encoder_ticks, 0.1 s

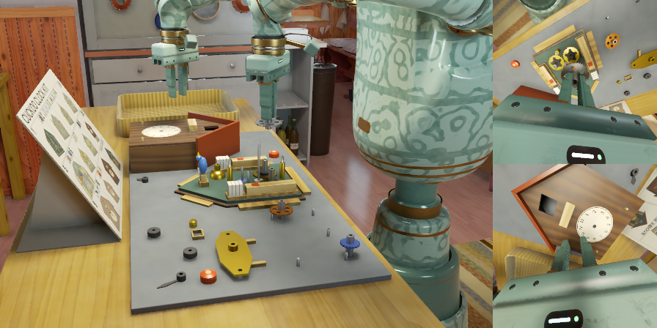R joints 100 40 -104 83 -114 96 -111, 539 -249 175, 0 0 -100, 83 56 0, 21. L joints 107 18 -106 111 123 -90 77, 380 38 188, 0 1 -100, 63 78 1, 12. Torso joints 388. Base. Camera 641 1027 475, -20 -91 -36, -98 21 -1
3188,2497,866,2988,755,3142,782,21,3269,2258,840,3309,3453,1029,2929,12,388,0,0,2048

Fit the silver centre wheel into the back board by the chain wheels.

3189,2497,867,2989,755,3142,783,21,3254,2193,845,3239,3453,1033,2923,0,388,0,0,2048
